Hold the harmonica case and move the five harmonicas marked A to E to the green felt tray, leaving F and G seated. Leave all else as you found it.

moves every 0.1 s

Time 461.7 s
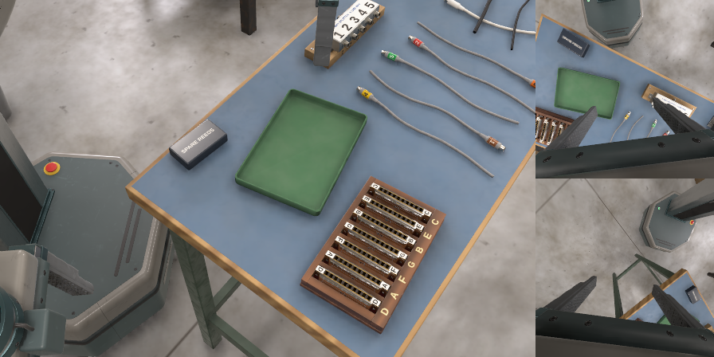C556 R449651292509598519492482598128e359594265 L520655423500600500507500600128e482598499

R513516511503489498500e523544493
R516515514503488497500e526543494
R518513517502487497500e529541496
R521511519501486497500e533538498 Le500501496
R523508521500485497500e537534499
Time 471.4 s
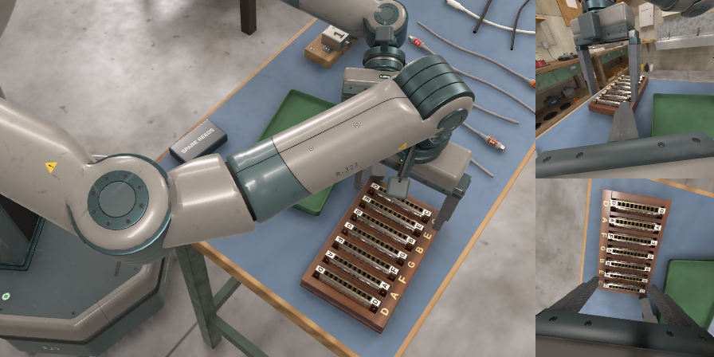C556 R548681358508599511416501555118e463624322 L541681370489531406401500511000e475652477

R501509503
hold
R500501502
hold
R499499501500500500470
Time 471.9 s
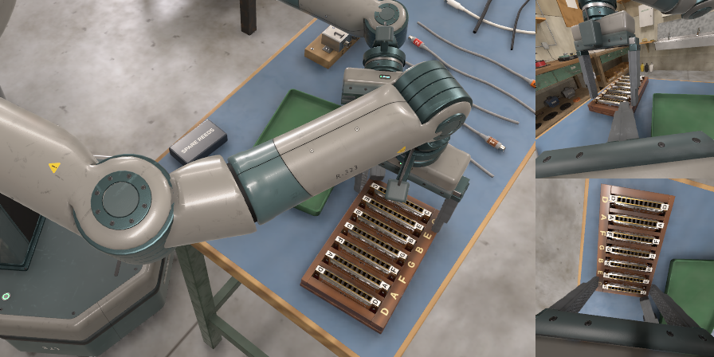C556 R548683358508599511416501555118e463625322 L541681370489531406401501511000e475651476

R499499501
hold
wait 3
R499493501
R499486501
R499478501
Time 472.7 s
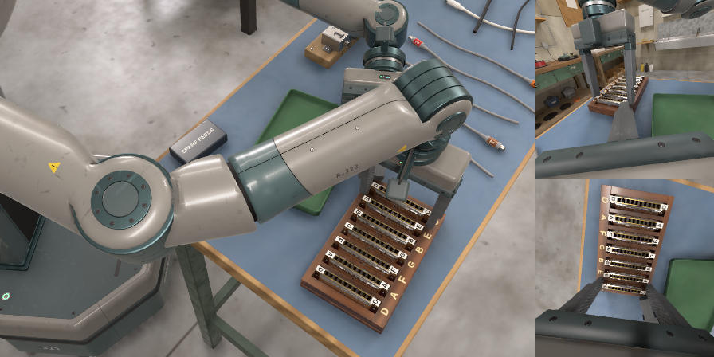C556 R548681358508599511416501555099e463625322 L541681370489531406401500511000e475651476

R496474501
R484474504500499500500e495487489
R468476507500498500500e488493477
R451482511500497500500 L498503501
R439490515500496501500
